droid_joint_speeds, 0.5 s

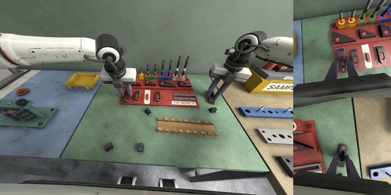R joints 102 51 -104 85 -82 86 -129, 519 -322 16, 0 0 -100, -31 -95 0, 28. L joints 103 35 -101 107 -96 79 -107, 498 126 31, 28 0 -96, 0 -100 0, 28. Torso joints 275. Base. Head 3 48. Camera 148 4 393, 67 3 -74, 5 -100 0

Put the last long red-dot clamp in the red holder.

[0.00, 0.00, 0.00, 0.00, 0.00, 0.00, 0.00, 1.00, 0.00, 0.00, 0.00, 0.00, 0.00, 0.00, 0.01, 0.67, 0.000, 0.000, 0.000, 0.000, 0.00, 0.00]
